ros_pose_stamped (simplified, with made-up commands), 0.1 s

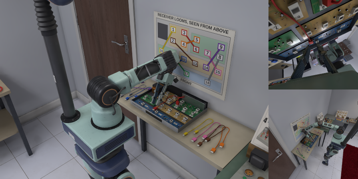R 469 138 70, -66 -14 -74, -3 -98 21, 30. Base. Camera -426 -766 991, 53 65 -55, 75 -66 -6
pose: {position: {x: 0.4687, y: 0.1377, z: 0.0703}, orientation: {x: 0.932, y: -0.053, z: -0.346, w: 0.094}}
gripper: {position: 0.0299}
base: {forward: 0.0000, left: 0.0000, turn_left: 0.000}

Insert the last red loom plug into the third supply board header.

pose: {position: {x: 0.4690, y: 0.1372, z: 0.0597}, orientation: {x: 0.933, y: -0.054, z: -0.343, w: 0.094}}
base: {forward: 0.0001, left: 0.0000, turn_left: 0.000}
